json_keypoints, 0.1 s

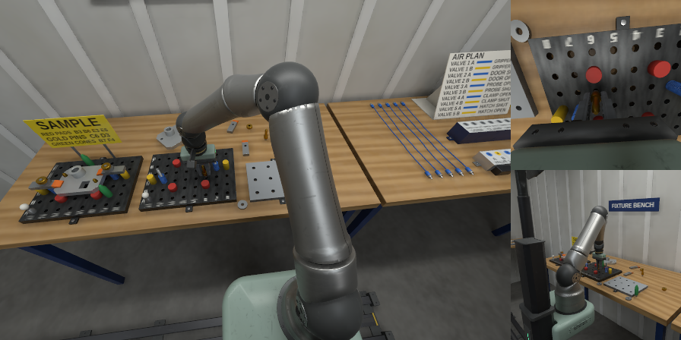R 509 276 57, 0 0 -100, 0 100 0, 19. Base. Camera 8 141 665, 62 -7 -78, -12 -99 0
{"arm": {"points": [509.0, 275.6, 176.7, 509.0, 256.3, 56.7, 509.0, 294.9, 56.7]}, "base": [0.0, 0.0, 0.000]}

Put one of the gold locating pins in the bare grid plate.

{"arm": {"points": [508.8, 275.6, 172.2, 509.0, 265.4, 52.2, 509.0, 285.8, 52.2]}}
